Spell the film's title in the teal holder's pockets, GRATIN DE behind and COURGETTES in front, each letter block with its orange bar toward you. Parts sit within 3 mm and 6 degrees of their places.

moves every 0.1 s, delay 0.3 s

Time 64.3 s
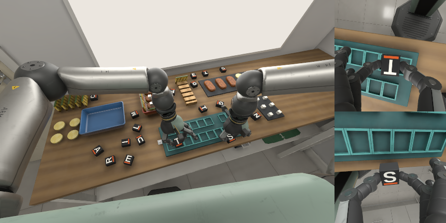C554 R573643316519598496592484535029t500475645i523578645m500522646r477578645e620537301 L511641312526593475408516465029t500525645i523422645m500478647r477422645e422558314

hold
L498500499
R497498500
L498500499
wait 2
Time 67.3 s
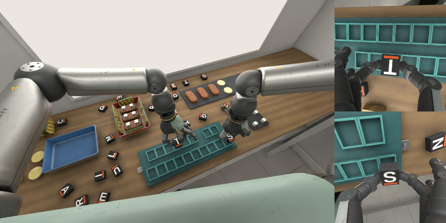C554 R573644316519598496592483535029t500475645i523578645m500522646r477578645e620538302 L511642313527593476408517465029t500525645i523422645m500478647r477422645e422558314

R498504497 L498510499
R498502495499500501500 L499507498
R500503498494499504500 L499504497
R501506502490500506500 L498502496499500500500
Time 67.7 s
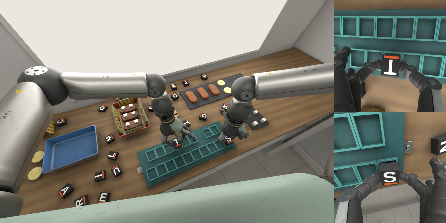C554 R573649315520598495592483535029t500475645i523578645m500522646r477578645e618540303 L510647313527594477408517464029t500525645i523422645m500478647r477422645e422561313

R501505501493500505500 L499504499495500503500
L501507502490500506500
L501505501493500505500
L500501499m500512496
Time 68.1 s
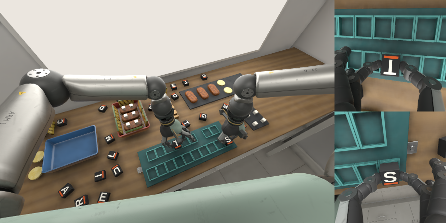C554 R574651316514598486593493537029t500476644i523578645m500522646r477578645e621542301 L510649313525593474408515463029t500524645i523422645m500477647r477422645e423562313

L499499498500500500500
hold
Rt500507498m500488496 L499500499t500495499m500509498
R499500499t500502499m500496499 L499501499t500498499m500503499
